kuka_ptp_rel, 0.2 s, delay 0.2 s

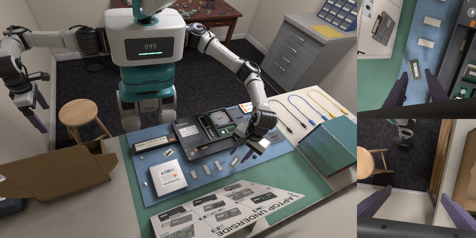R joints 105 116 -95 129 -89 101 -82, 230 -480 977, 0 0 -100, 100 9 0, 128. L joints 76 37 -68 66 -106 97 -35, 580 302 927, 0 0 -100, -87 -49 0, 44. Torso joints 386. Base. Camera 850 -126 1631, -58 25 -77, 28 95 9

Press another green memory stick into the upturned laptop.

L: PTP_REL {A1 -1.72, A2 -0.32, A3 -0.56, A4 -0.95, A5 -0.61, A6 -2.29, A7 -0.52}
